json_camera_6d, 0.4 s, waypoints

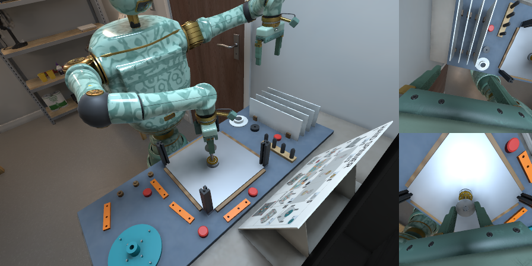R 41 47 749, 14 76 64, 13 63 -77, 42. L 282 -313 836, 13 75 65, -78 48 -40, 110. Base. Camera 1452, -13 -75 -65
{"right": {"position": [0.041, 0.047, 0.749], "rotation": [0.982, -0.189, 0.016, 0.133, 0.627, -0.768], "gripper": 0.042}, "left": {"position": [0.282, -0.313, 0.836], "rotation": [0.616, 0.450, -0.647, -0.777, 0.485, -0.402], "gripper": 0.110}, "base": [0.000, 0.000, 0.000]}

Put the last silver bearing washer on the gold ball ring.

{"right": {"position": [0.041, 0.052, 0.752], "rotation": [0.982, -0.190, 0.014, 0.132, 0.626, -0.768], "gripper": 0.032}, "left": {"position": [0.282, -0.313, 0.836], "rotation": [0.616, 0.450, -0.647, -0.776, 0.485, -0.403], "gripper": 0.110}, "base": [0.000, 0.000, 0.000]}
